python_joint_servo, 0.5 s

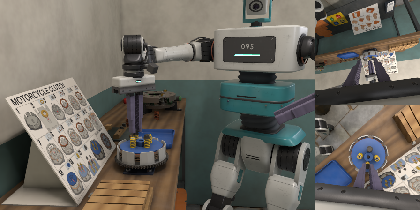R joints 85 24 -75 65 -100 100 -37, 581 -174 937, 0 -1 -100, 97 -23 0, 13. L joints 4 47 16 121 101 -82 -41, 415 215 997, 33 -80 -50, 92 38 0, 40. Torso joints 343. Base. Camera 1229 463 1196, -75 -63 -20, -64 77 -2
right.servo_j([1.490, 0.411, -1.315, 1.133, -1.740, 1.746, -0.639])
right.gripper.move(0.013)
left.servo_j([0.072, 0.813, 0.283, 2.109, 1.755, -1.436, -0.710])
left.gripper.move(0.040)
torso.move(0.343)
base.move(0.000, 0.000, 0.000)

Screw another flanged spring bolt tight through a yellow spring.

right.servo_j([1.466, 0.409, -1.270, 1.137, -1.775, 1.765, 0.509])
right.gripper.move(0.000)
